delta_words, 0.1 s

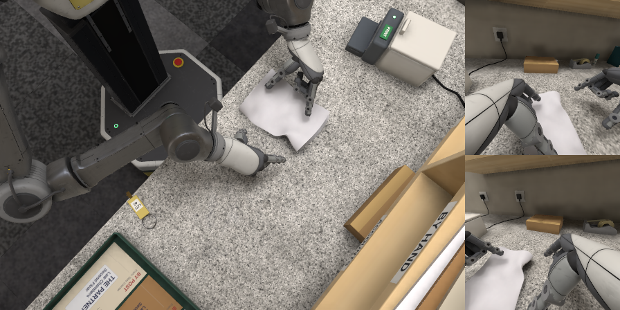R 68 885 231, 40 81 43, 76 -2 -65, 68, tips 9 -7 133, 16 109 135, 7 47 80, -11 44 72. L 135 888 351, -36 79 -50, -83 -3 56, 71, tips 9 9 133, 16 -110 135, 7 -47 80, -11 -44 71. Camera 953, -1 97 23, 100 1 0

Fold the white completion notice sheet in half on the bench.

R right 0 close 1t500501500i500500499m500500500r500500500 L down 11 away 5 tipaway 0 open 1t500500500i500500500m500500500r500500499
